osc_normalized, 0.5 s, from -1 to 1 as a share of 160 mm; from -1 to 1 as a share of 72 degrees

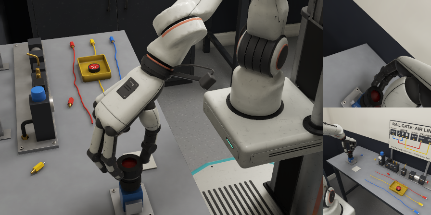R 522 313 131, 0 1 -100, 97 25 0, 45, tips 21 33 176, 34 99 178, 9 100 178, -14 61 79, -31 59 72. Camera 677 1017 786, -25 -77 -59, -95 30 0

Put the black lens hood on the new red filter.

[0.007, 0.002, 0.001, 0.005, -0.004, -0.574, 0.55, 0.000, 0.000, 0.000, 0.000, 0.000, 0.000, 0.000, 0.000, 0.000, 0.000, 0.000, 0.000, 0.000, 0.000, 0.000]
